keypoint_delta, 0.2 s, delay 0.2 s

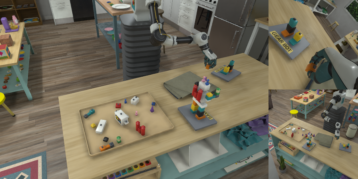R 555 731 1217, -4 100 1, 79 3 -62, 19, tips 16 29 124, 23 64 125, 7 64 125, -10 42 56, -22 42 51. Base. Camera 833, 0 62 79, 100 1 0

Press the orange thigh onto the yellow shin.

R525492489520502488495500504t501522493i498490497m499489495r500500501l500500500
